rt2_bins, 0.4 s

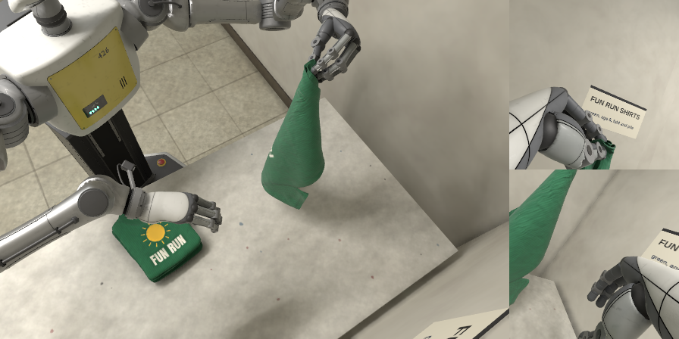R 578 -121 373, 43 25 -86, 75 43 50, 43, tips 14 21 134, 25 80 136, 7 80 135, -11 81 131. L 631 198 619, 1 -94 -34, -90 14 -41, 0, tips 17 -42 135, 25 -57 136, 6 -55 137, -12 -52 132. Base. Camera 817 -301 1165, -25 39 -89, 81 58 3

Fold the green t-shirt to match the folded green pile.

0 128 128 128 128 128 128 150 128 128 128 128 128 128 128 128 128 128 128 128 120 122 127 136 124 89 255 128 128 128 128 128 128 128 128 128 128 128 128 128 128 128
